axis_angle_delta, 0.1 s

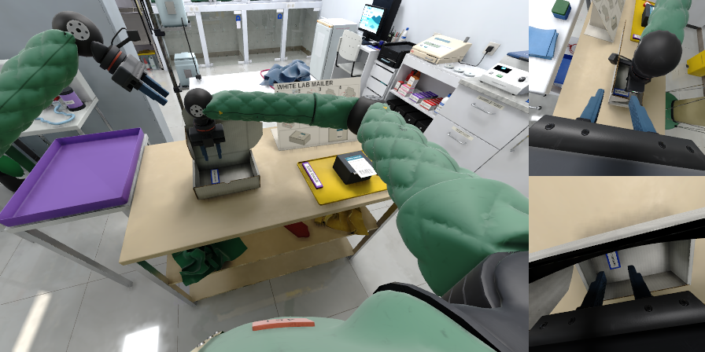R 726 38 949, 1 0 -100, 1 -100 0, 39. L 788 146 1163, 0 -62 -79, -100 0 0, 45. Base. Head -14 47. Camera 143 -15 1443, 65 -17 -74, -24 -97 1

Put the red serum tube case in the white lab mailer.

right position: -0.9 -4.9 3.0; rotation: -0.24 0.97 -0.04 0.3
left position: 0.0 0.0 0.0; rotation: 1.00 0.04 0.01 0.2
base: 0.0 0.0 0.0
